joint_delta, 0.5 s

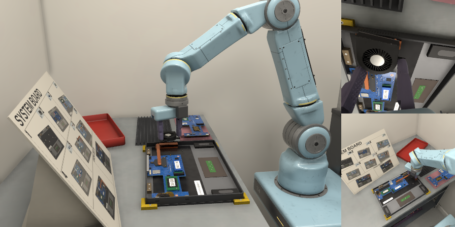R joints 0 13 0 112 -17 64 -127, 477 4 921, 0 0 -100, -94 -34 0, 49. Torso joints 372. Camera 575 886 1257, -8 -95 -29, -100 9 -2

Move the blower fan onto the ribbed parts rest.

R563545447445517515549490
